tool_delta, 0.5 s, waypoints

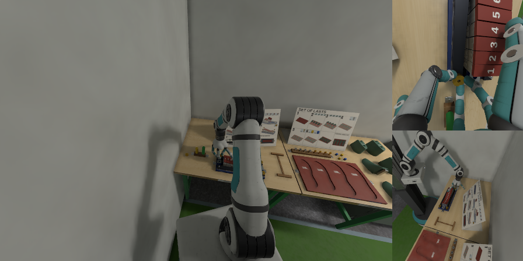R 173 787 561, 8 97 -23, -87 -4 -49, 19, tips 0 -16 144, 111 -36 130, 16 11 146, -5 17 145, -111 -36 129. Base. Camera 1634, 0 69 72, 100 0 0

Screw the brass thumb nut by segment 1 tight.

R503500499490499541484t500523483i500500500m482486486r507480487l500500500 B500500500
